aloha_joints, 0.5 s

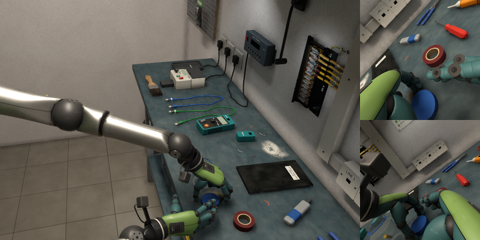R joints 37 15 -46 70 -24 -11 137, 727 -2 58, 46 86 -22, 89 -45 12, 96, tips 15 -12 123, 21 106 124, 4 106 125, -13 107 122, -28 104 102. L joints 73 -3 -69 22 52 -46 18, 790 35 17, 0 0 -100, -98 19 0, 71, tips 15 -5 125, 24 -91 126, 6 -91 125, -10 -40 66, -21 -39 59. Camera 554 -650 784, 16 82 -55, 99 -17 3
[1.273, -0.059, -1.197, 0.384, 0.913, -0.808, 0.309, 0.74, 0.015, -0.005, 0.125, 0.024, -0.091, 0.126, 0.006, -0.091, 0.125, -0.010, -0.040, 0.066, -0.021, -0.039, 0.059, 0.640, 0.261, -0.796, 1.223, -0.425, -0.190, 2.383, 1.00, 0.015, -0.012, 0.123, 0.021, 0.106, 0.124, 0.004, 0.106, 0.125, -0.013, 0.107, 0.122, -0.028, 0.104, 0.102]

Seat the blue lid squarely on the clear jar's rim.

[1.275, -0.060, -1.205, 0.380, 0.921, -0.806, 0.308, 0.66, 0.015, -0.007, 0.125, 0.023, -0.086, 0.126, 0.006, -0.085, 0.125, -0.009, -0.040, 0.066, -0.021, -0.039, 0.060, 0.641, 0.261, -0.796, 1.223, -0.425, -0.189, 2.383, 1.00, 0.015, -0.012, 0.123, 0.021, 0.106, 0.124, 0.004, 0.106, 0.125, -0.013, 0.107, 0.122, -0.028, 0.104, 0.102]
